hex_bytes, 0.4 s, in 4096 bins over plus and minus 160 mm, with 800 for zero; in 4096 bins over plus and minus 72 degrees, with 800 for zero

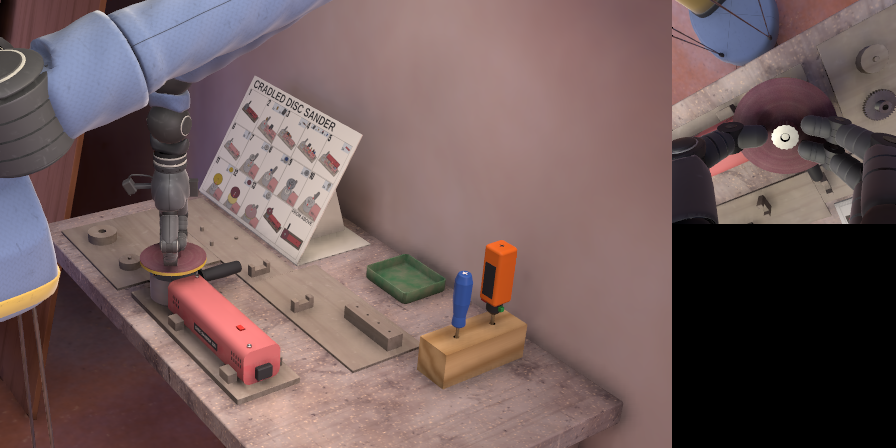R -263 925 1694, 0 100 -1, -9 1 100, 33, tips 0 -29 158, 15 27 160, -15 27 160. Base. Camera 1026, 2 45 89, 100 -5 0

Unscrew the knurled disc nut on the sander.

80380080E800800800CF18008248018007C67FF8007C77FF800800800
